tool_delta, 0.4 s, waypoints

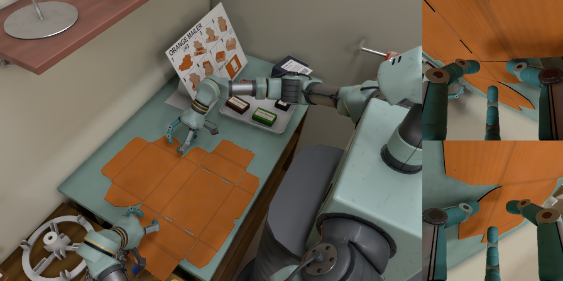R -125 901 741, -50 77 -40, -60 -64 -48, 43, tips 0 -30 147, 26 15 147, -26 15 147. L -205 900 433, 25 74 62, -45 66 -60, 42, tips 0 30 147, 25 -14 146, -25 -14 146. Base. Camera 933, 0 76 64, 100 1 0

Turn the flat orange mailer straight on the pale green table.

R497503506500501499503t500496501i500500500m500500500 L508501501500502498505t500506502i500500500m500500500 B500500500
